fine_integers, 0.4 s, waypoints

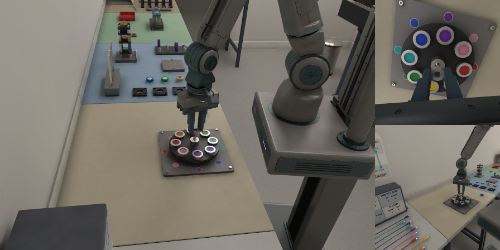R 385 125 943, 0 0 -100, 88 48 0, 21. Base. Camera 414 880 1490, 0 -81 -58, -100 -3 5
38513,12515,94281,16002,27034,30,2128,0,0,0

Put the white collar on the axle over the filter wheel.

38533,12507,93573,16035,27008,26,0,-28,1,4
